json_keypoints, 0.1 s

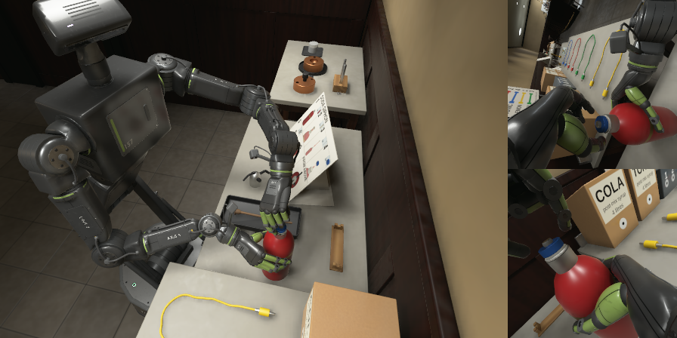R 581 -29 143, 65 64 -41, 71 -71 1, 90, tips 15 -7 124, 21 102 125, 4 95 126, -13 97 122, -28 99 105. L 575 -30 270, 42 -7 -90, 16 99 0, 28, tips 15 -17 124, 15 -77 126, 6 -43 73, -10 -40 65, -22 -40 58. Base. Camera 698 -476 966, -29 63 -72, 90 43 1
{"right": {"points": [503.5, -106.1, 191.7, 542.4, 9.9, 141.9, 620.3, -68.0, 143.1], "thumb": [14.6, -6.6, 123.9], "index": [20.9, 102.0, 125.1], "middle": [4.1, 95.3, 126.5], "ring": [-12.9, 96.5, 122.3], "little": [-27.6, 98.9, 105.2]}, "left": {"points": [523.6, -21.1, 378.6, 578.5, -6.2, 270.3, 570.6, -53.6, 270.4], "thumb": [14.8, -16.9, 124.4], "index": [15.3, -76.5, 125.6], "middle": [6.0, -43.4, 73.3], "ring": [-9.6, -40.2, 65.0], "little": [-21.7, -40.2, 57.6]}, "base": [0.0, 0.0, 0.000]}

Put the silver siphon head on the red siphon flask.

{"right": {"points": [504.0, -106.1, 191.7, 547.8, 4.6, 141.8, 615.1, -62.6, 142.4], "thumb": [16.2, 32.6, 124.9], "index": [20.9, 88.1, 128.3], "middle": [4.1, 75.8, 124.6], "ring": [-12.8, 89.7, 123.0], "little": [-27.5, 99.0, 105.5]}, "left": {"points": [517.8, -12.8, 399.5, 572.7, 2.1, 291.1, 564.8, -45.2, 291.2], "thumb": [14.9, -16.8, 124.4], "index": [15.3, -77.1, 125.2], "ring": [-9.6, -40.5, 66.2], "little": [-21.5, -40.2, 58.2]}}
